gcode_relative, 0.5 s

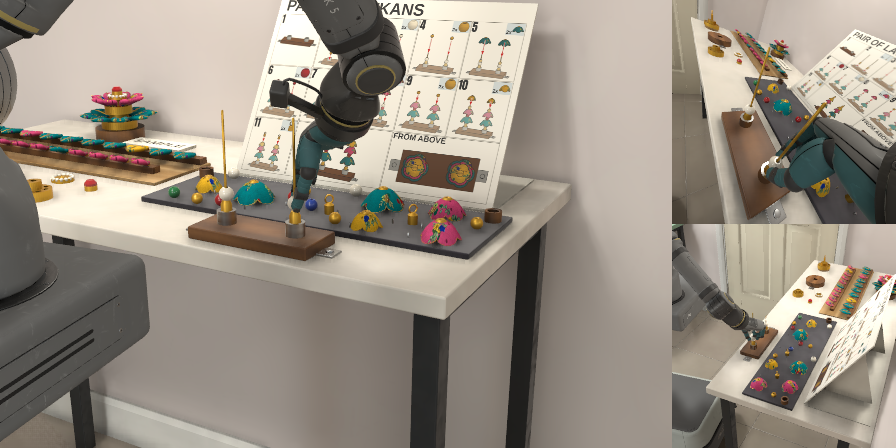R 455 -120 61, -16 27 -95, 89 46 -2, 7, tips 13 24 104, 13 51 106, 5 37 58. Camera -422 -512 344, 89 35 -31, 36 -93 0

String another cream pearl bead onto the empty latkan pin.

G91 G1 X0.6 Y0.1 Z-0.6 A0.0 B0.0 C0.0 S10.8
M100 (thumb) -0.5 -7.7 1.3
M100 (index) -0.7 7.8 1.2
